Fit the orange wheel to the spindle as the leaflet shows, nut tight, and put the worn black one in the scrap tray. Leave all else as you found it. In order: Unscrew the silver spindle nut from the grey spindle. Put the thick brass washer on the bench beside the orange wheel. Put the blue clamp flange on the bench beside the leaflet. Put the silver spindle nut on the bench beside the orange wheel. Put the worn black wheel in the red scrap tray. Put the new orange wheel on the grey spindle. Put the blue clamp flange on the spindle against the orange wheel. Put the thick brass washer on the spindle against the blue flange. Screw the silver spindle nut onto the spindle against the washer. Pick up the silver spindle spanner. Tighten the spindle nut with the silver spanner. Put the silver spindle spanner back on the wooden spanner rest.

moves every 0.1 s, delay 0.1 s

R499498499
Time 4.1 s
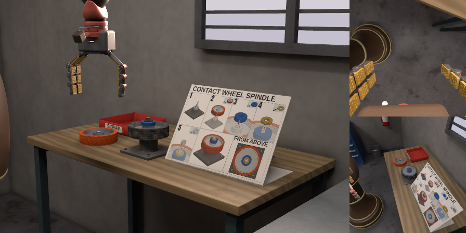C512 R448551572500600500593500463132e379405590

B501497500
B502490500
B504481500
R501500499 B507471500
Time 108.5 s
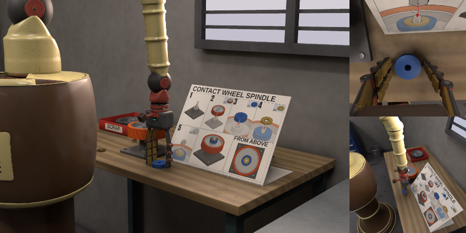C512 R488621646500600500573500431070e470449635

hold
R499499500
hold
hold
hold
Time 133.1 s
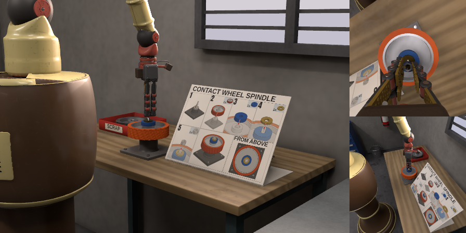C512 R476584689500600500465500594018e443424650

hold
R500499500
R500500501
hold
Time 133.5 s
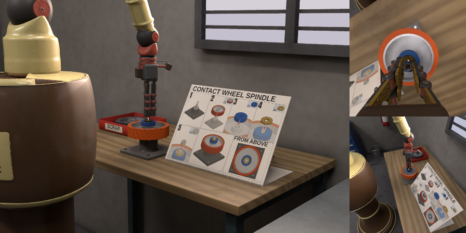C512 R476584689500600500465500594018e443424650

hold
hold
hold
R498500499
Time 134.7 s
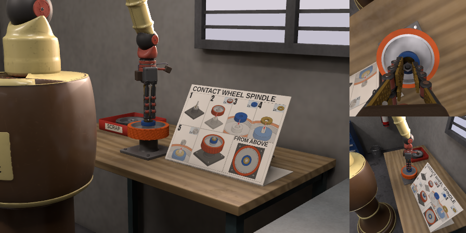C512 R476587689501600500466500594018e444425651

hold
R499500499500508500500
R500500499500518500500
R500500499500533500500
R500500499500546500500
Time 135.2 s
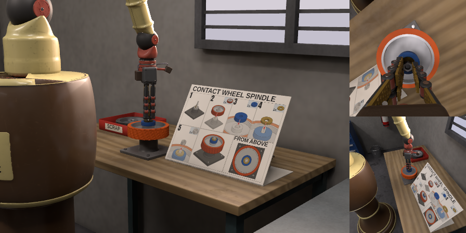C512 R476587689500600500477500597018e444426651

R500500499500553500500
R500500499500554500500
R500500499500554500500
R499500499500554500500
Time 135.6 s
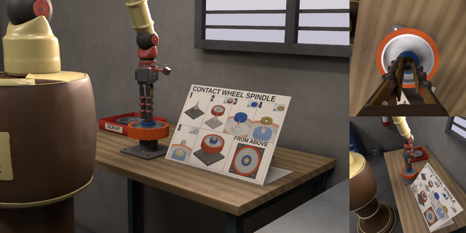C512 R476587689500600500547499588018e444426651

R499500499500554500500
R499500499500554500500
R499500499500555500500
R499500499500555500500
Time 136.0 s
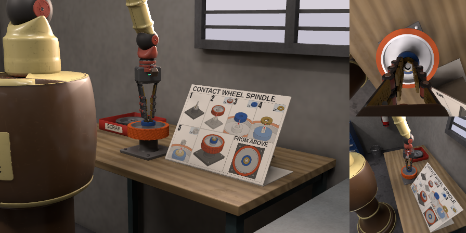C512 R476587690500600500596500529018e444426651

R499500499500554500500
R499500499500554500500
R499500499500554500500
R499500499500554500500
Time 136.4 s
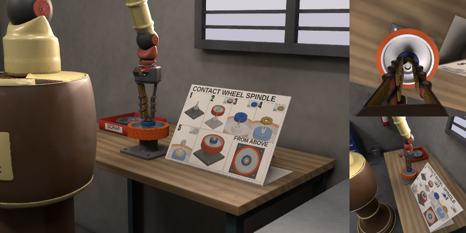C512 R476587690500600500588500452018e444426651

R499500499500554500500
R499500499500555500500
R499500499500555500500
R499500499500554500500
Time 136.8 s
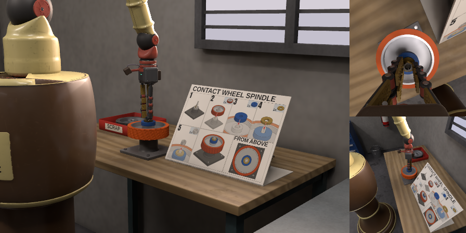C512 R476587690500600500527500404018e444426651

R499500499500554500500
R499500499500554500500
R499500499500554500500
R499500499500554499500
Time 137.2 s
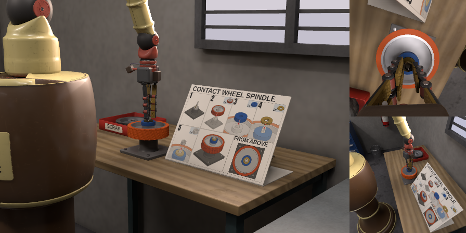C512 R476587689500600500451500413018e444426651

R499500499500555499500
R499500500500555500500
R499500500500554500500
R499500500500550500500
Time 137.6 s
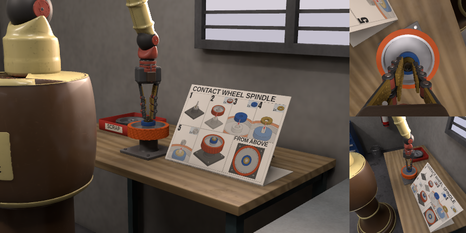C512 R476587689500600500403500475018e444426651

R499500500500532500500
R499500500500513500500
hold
hold
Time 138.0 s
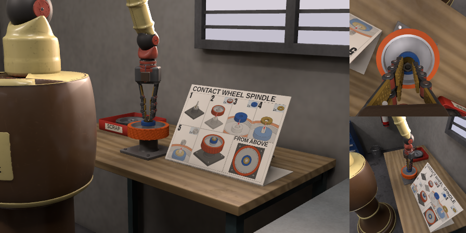C512 R476587689500600500402500522018e444426651

R499498499
hold
hold
hold
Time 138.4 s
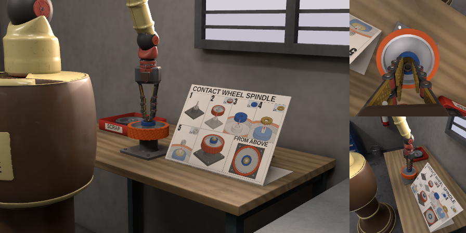C512 R476587689500600500403500523018e444426651

R499498499500500500510
R499498499500500500509
hold
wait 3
R499499500500498500500
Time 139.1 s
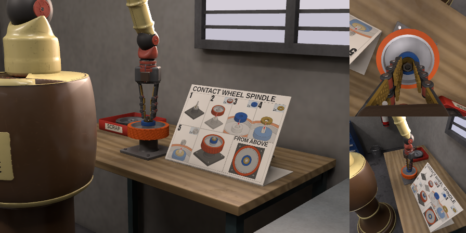C512 R476587689500600500403500523027e444426651

R499500500500482500500
R500500500500461500500
R500499499500449500500
R499498499501446500500
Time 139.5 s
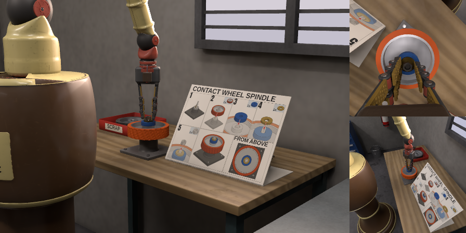C512 R476588690500600500400500495027e444426651

R499498499501445500500
R499498499500445500500
R499499499500446500500
R499499500500446500500
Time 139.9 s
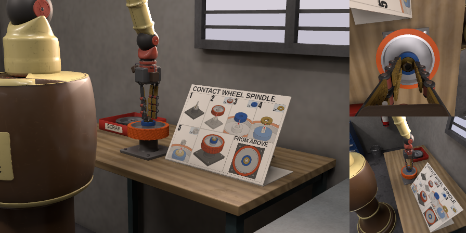C512 R476588689500600500435500424027e444426651

R499498499500446500500
R499498499500445500500
R499498499500445500500
R500498499500446500500
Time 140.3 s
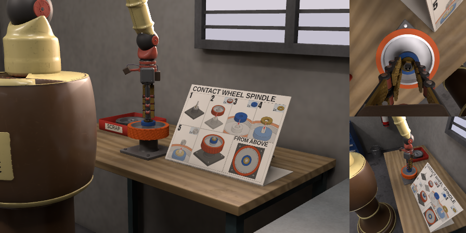C512 R476588690500600500509500400027e444426651

R500498499500446500500
R499499499500446500500
R499499499500446500500
R499498499500445500500
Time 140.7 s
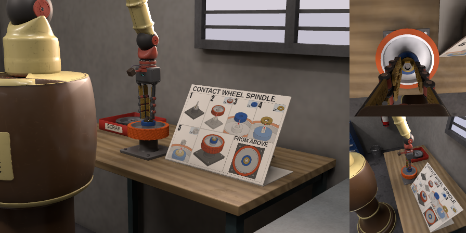C512 R476588689500600500578500437027e444426651

R499498499500445500500
R499498499500446500500
R499499499500446500500
R499499499500446500500
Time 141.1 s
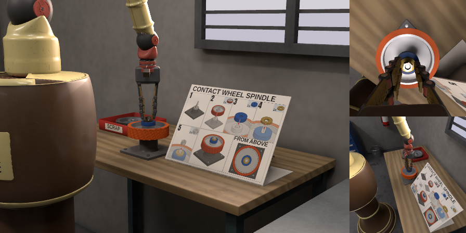C512 R476587689500600500599500513027e444426651

R499498499500445500500
R499498500500445500500
R499498500500446500500
R499499499500446500500
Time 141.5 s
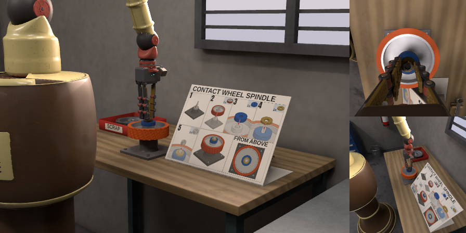C512 R476587690500600500559500581027e444426651

R500498499500446500500
R499498499500447500500
R499498499500463500500
hold
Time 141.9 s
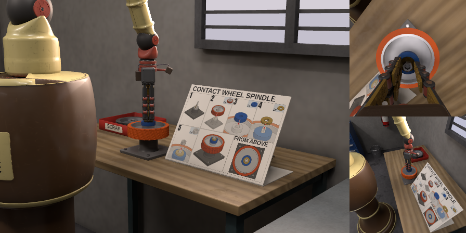C512 R476587690500600500484500599027e444426652

R499499499500497500500
R499499499500500500485
hold
hold
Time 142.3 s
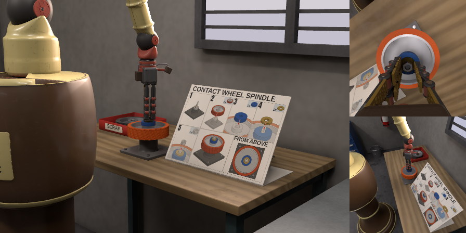C512 R476587689500600500470500596027e444426652

hold
hold
hold
hold
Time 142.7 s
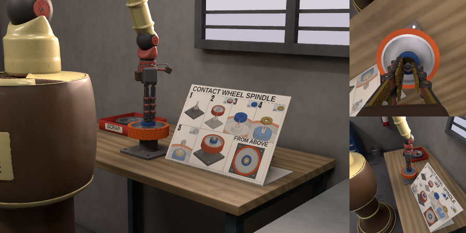C512 R476587689500600500471500596019e444426652

hold
R500498499500501500490
R500498499500518500500
R500498499500540500500
R500498499500552500500
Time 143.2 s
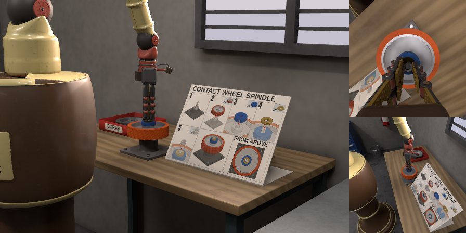C512 R476587689500600500489500599019e444426652

R500498499500554500500
R500498499500554499500
R499498499500554499500
R499498499500554500500
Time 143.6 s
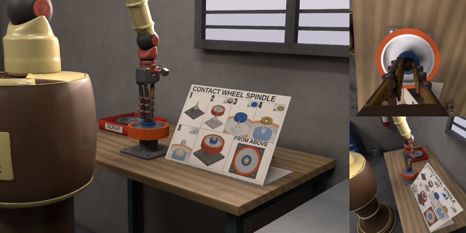C512 R476588690500600500563500578018e444426651

R500498499500555500500
R499498499500555500500
R499498499500554500500
R499498499500554500500
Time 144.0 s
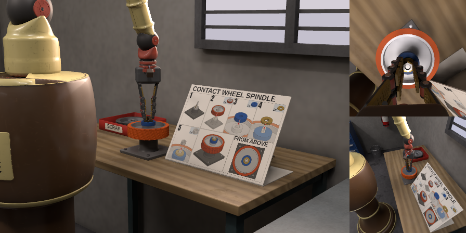C512 R476588690500600500600500508018e444426651

R499498499500555500500
R499498499500555500500
R499498499500554500500
R499498499500554500500
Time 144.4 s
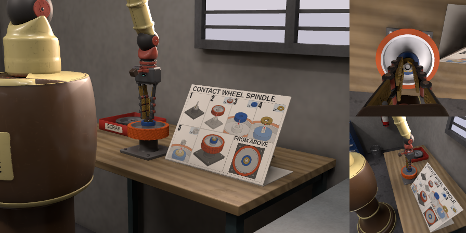C512 R476588690500600500575500434018e444426651

R499498499500555500500
R499498499500555500500
R499498499499554500500
R499498499499554500500
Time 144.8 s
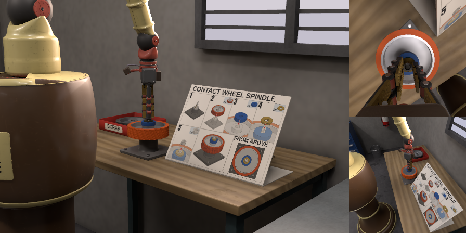C512 R476588689500600501504501400018e444426651

R499498499500554500500
R499498499500555499500
R499498500500555500500
R499498500500554500500
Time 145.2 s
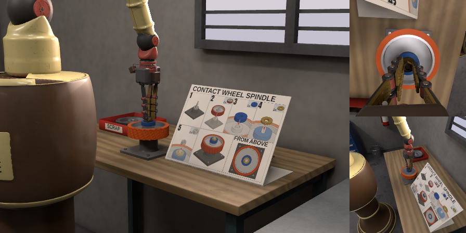C512 R476588689500600500431500428018e444426652

R499498500500554500500
R499498500500555500500
R499498500500553500500
R499498500500536500500
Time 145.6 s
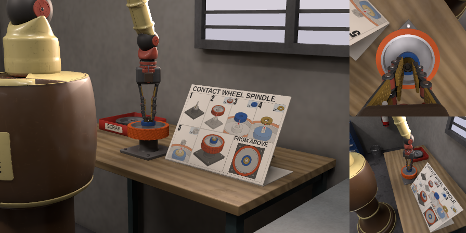C512 R476588689500600500400500500018e445426652

R499498500500515500500
hold
hold
R499498500500500500510
R499498500500500500509
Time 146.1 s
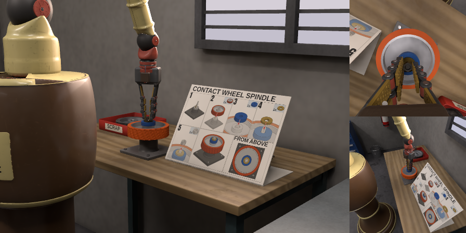C512 R476588689500600500403500523018e445426652

hold
hold
R499498499500498500500
R499498498500481500500
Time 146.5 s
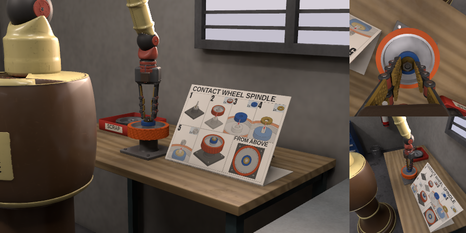C512 R476588690500600500403500523028e445426652

R499498498500460500500
R499499499500449500500
R499499500500446500500
R499499499500446500500
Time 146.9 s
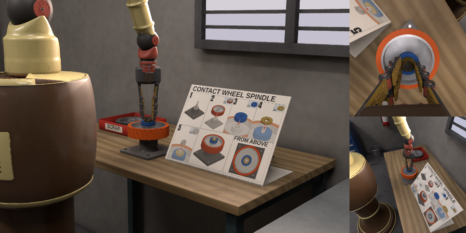C512 R476588689500600500403500475027e444426652

R499498499500446500500
R499498499500445500500
R499498499501445500500
R499499499500446500500
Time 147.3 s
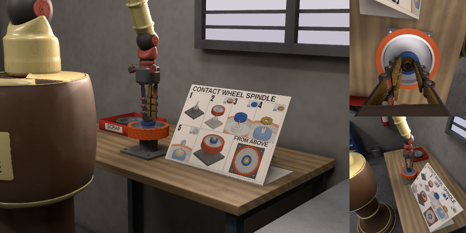C512 R476588690500600500451500413027e444426652

R500499499500446500500
R500498499500445501500
R500498499500445500500
R499498499500446500500
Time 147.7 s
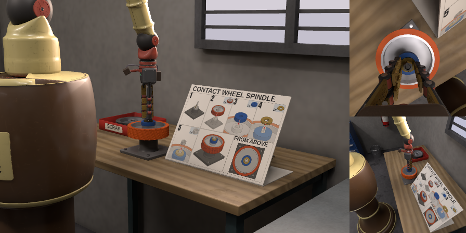C512 R476588689500600500529500404027e445426652

R498499499500446500500
R499499499500446500500
R499499499500446500500
R500498500500445500500
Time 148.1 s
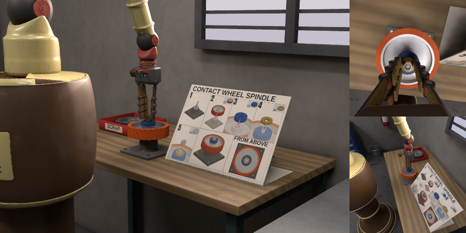C512 R476588689500600500589500454027e444426652

R499498500500445500500
R499498499500446500500
R499498499500446500500
R500498499500446500500
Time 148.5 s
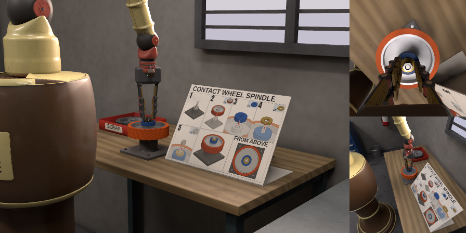C512 R476588689500600500595500533027e444426652

R499499499500445500500
R499499499500445500500
R499498499500446500500
R499498500501446501500
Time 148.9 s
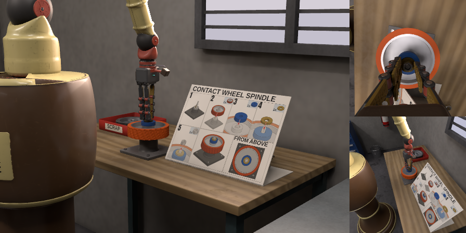C512 R476588689500600500542500591027e444426652

R499498500501447501500
R500498499500464500500
R500498499500485499500
hold
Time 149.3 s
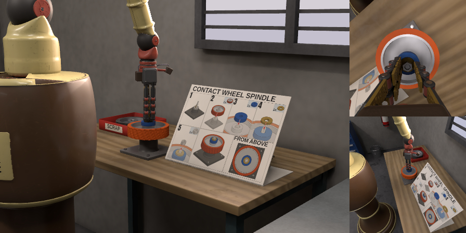C512 R476588690500600500473500596027e445426652

R499499499500500500486
hold
hold
R499498499
hold
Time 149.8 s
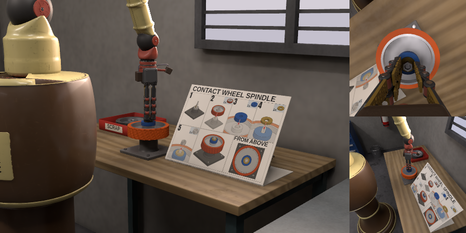C512 R476588690500600500471500596026e445426652

hold
hold
hold
R499498499500501500500
R499498499500518500490
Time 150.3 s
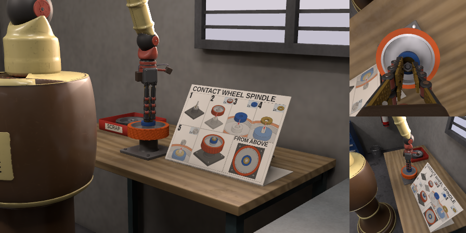C512 R476588689500600500471500596019e445426652

R499498499500540500500
R499498499500552500500
R499498499500554500500
R499498499500554500500
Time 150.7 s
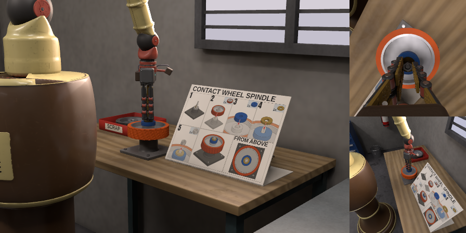C512 R476588689500600500518500598019e445426652

R499498500500554500500
R499498500500554500500
R499498500500554500500
R499498500500555500500
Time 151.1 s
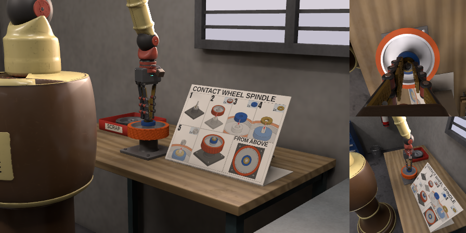C512 R476588689500600500583500555018e445426652

R499498500500555500500
R499498500500554500500
R499498500500554500500
R499498500500555500500
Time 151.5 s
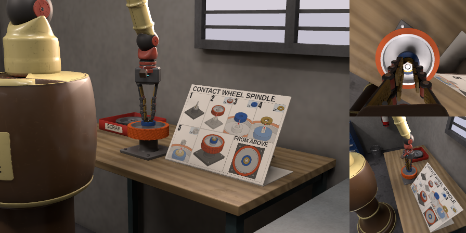C512 R476588689500600500598500478018e445426652

R499498500500555500500
R499498500500554500500
R499498500500554500500
R500498499500555500500
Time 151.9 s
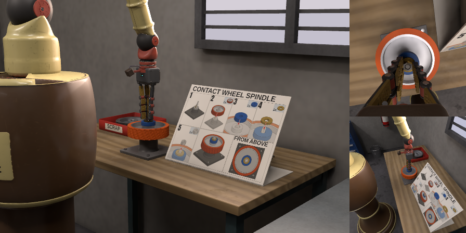C512 R476588689500600500552500414018e445426652

R500498499500555500500
R499498499500554500500
R499498499500554500500
R499498499500555500500
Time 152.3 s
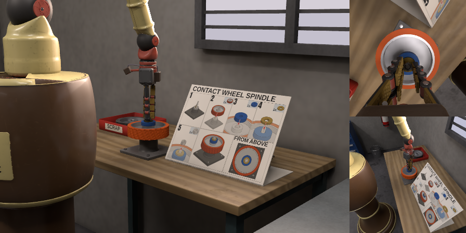C512 R476588689500600500474500403018e445426652

R499498499500555500500
R499498499500554500500
R499498499499554500500
R499498499499554500500
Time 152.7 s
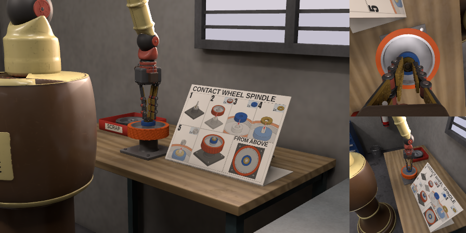C512 R476588690500600501412500452018e445426652

R499498499500553500500
R499498499500537500500
hold
R499498499500503500500
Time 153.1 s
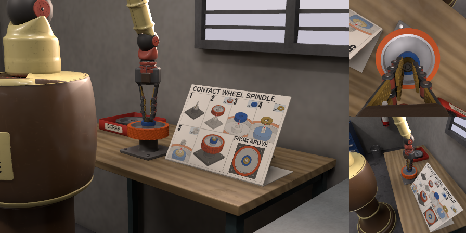C512 R476588690500600501402500520018e445426652

hold
R499498499500500500510
R499498499500500500509
hold
hold
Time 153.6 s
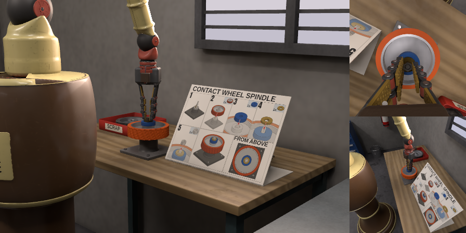C512 R476588690500600501403500523018e445426652

hold
hold
R499498499500498500500
R499499500500482500500
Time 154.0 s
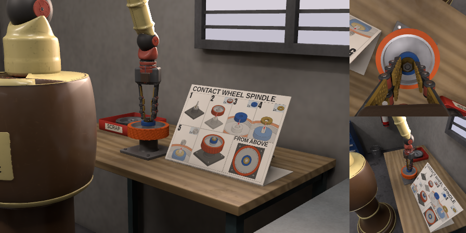C512 R476588689500600501403500523027e445426652

R499499500500462500500
R499498499500450500500
R499498499500447500500
R499498499500447500500
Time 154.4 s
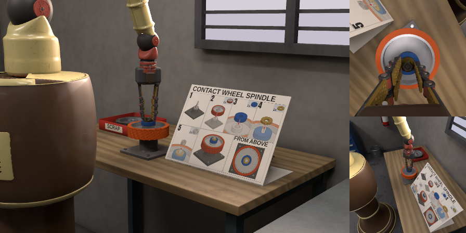C512 R476588690500600500406500467027e445426652

R499499499500447500500
R500499499501447500500
R500498499501447500500
R499498499500447500500
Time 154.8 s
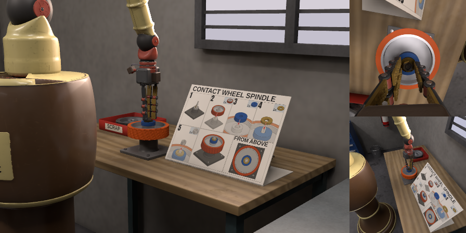C512 R476588690500600500457500410027e445426652

R499498499500447500500
R499499499500447500500
R499498499500447500500
R499498499500447500500
